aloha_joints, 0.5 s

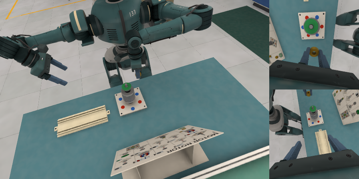R joints 76 88 -50 112 -52 99 -57, 330 -333 1154, 0 51 -86, 100 1 1, 91. L joints 102 17 -93 112 -79 87 -11, 343 2 1038, 0 0 -100, -97 26 0, 28. Torso joints 423. Base. Camera 863 -107 1591, -61 9 -79, 28 95 -11
[1.786, 0.300, -1.623, 1.952, -1.372, 1.510, -0.194, 0.25, 1.332, 1.542, -0.869, 1.953, -0.915, 1.728, -0.989, 0.82, 0.423, 0.000, 0.000, 0.000]

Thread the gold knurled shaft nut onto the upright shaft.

[1.769, 0.101, -1.625, 1.749, -1.382, 1.504, -0.198, 0.01, 1.332, 1.543, -0.869, 1.954, -0.914, 1.728, -0.989, 0.82, 0.423, 0.000, 0.000, 0.000]
